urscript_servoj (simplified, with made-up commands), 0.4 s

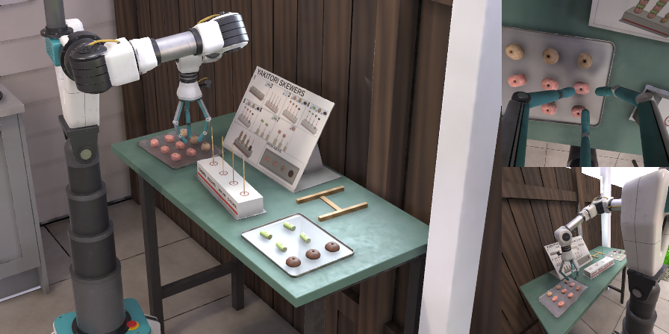R joints 98 1 -117 92 -81 64 5, 393 135 74, -1 -1 -100, -16 -99 1, 40, tips 0 -27 199, 23 13 200, -23 13 199. Torso joints 471. Base. Camera -357 -2137 1156, 35 82 -45, 92 -40 -1
servoj([1.7189, 0.0239, -2.0450, 1.5981, -1.4188, 1.1113, 0.0929])
rq_move(197)
set_thumb([0.000, -0.027, 0.199])
set_index([0.023, 0.013, 0.200])
set_middle([-0.023, 0.013, 0.199])
set_torso([0.471])
set_base([0.000, 0.000, 0.0000])

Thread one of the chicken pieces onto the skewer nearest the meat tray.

servoj([1.6974, 0.0045, -2.0500, 1.5730, -1.4339, 1.0954, 0.0763])
